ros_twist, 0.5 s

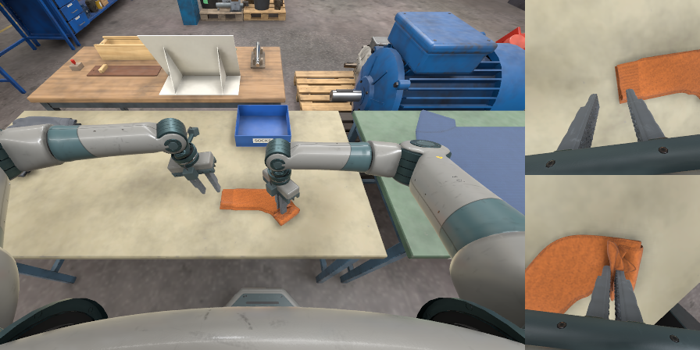R 461 -70 27, -14 -11 -99, -80 -57 17, 8. L 511 185 83, 0 -17 -98, 1 -98 17, 44. Base. Head 0 54. Camera 129 1 704, 58 0 -81, 0 -100 0

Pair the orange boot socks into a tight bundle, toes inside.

right_twist: {linear: {x: 0.004, y: 0.004, z: 0.000}, angular: {x: -0.05, y: 0.09, z: 0.00}}
right_gripper: {position: 0.021}
left_twist: {linear: {x: 0.000, y: 0.000, z: 0.000}, angular: {x: 0.00, y: 0.00, z: 0.00}}
left_gripper: {position: 0.044}
cmd_vel: {linear: {x: 0.000, y: 0.000}, angular: {z: 0.000}}
head: {pan: 0.00, tilt: 0.00}
